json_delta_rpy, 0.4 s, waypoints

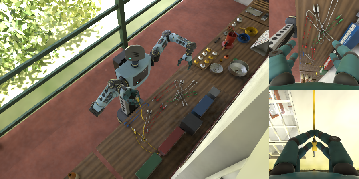R 419 -341 1579, 99 0 15, 0 100 0, 0, tips 19 -5 131, 19 5 132, -19 12 131, -19 -12 131. L 300 411 1136, 4 -25 -97, 98 17 0, 88, tips 19 52 131, 19 -52 131, -19 -52 131, -19 52 131. Base. Camera 824 -714 2594, -40 35 -85, 71 70 -5

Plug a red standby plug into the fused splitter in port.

{"right": {"position": {"x": 0.0, "y": 0.0, "z": 0.1}, "thumb": {"thumb_x": 0.0, "thumb_y": 22.8, "thumb_z": -13.6}, "index": {"index_x": 0.0, "index_y": -33.3, "index_z": -23.4}, "middle": {"middle_x": 0.0, "middle_y": -31.5, "middle_z": -18.9}, "ring": {"ring_x": 0.0, "ring_y": 30.9, "ring_z": -18.8}}, "left": {"position": {"x": 0.0, "y": -0.1, "z": 0.0}, "thumb": {"thumb_x": 0.0, "thumb_y": 0.2, "thumb_z": 0.0}, "index": {"index_x": 0.0, "index_y": -0.4, "index_z": -0.1}, "middle": {"middle_x": 0.0, "middle_y": -0.4, "middle_z": -0.1}, "ring": {"ring_x": 0.0, "ring_y": 0.6, "ring_z": -0.1}}, "base": {"forward": 0.0, "left": 0.2, "turn_left": 0.0}}
